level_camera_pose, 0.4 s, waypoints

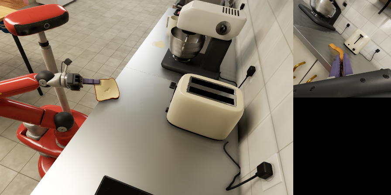R -167 575 625, 100 4 6, 7 -79 -61, 7. Camera 1538, 8 72 69, 99 -11 0
R458644406600504506507421439007

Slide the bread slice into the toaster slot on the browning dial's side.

R465634403599506488492454412008
